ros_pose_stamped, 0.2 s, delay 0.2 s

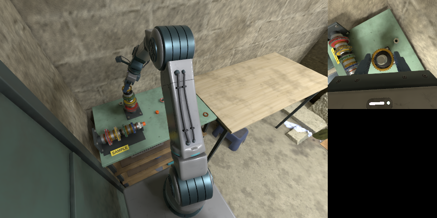R 649 58 232, 20 46 -86, 92 -39 0, 56. Camera -5 117 747, 60 -28 -76, -42 -91 0
pose: {position: {x: 0.6493, y: 0.0578, z: 0.2324}, orientation: {x: -0.805, y: -0.532, z: -0.217, w: 0.145}}
gripper: {position: 0.0560}

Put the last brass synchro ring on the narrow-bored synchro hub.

pose: {position: {x: 0.6493, y: 0.0579, z: 0.2068}, orientation: {x: -0.805, y: -0.533, z: -0.219, w: 0.142}}
gripper: {position: 0.0462}
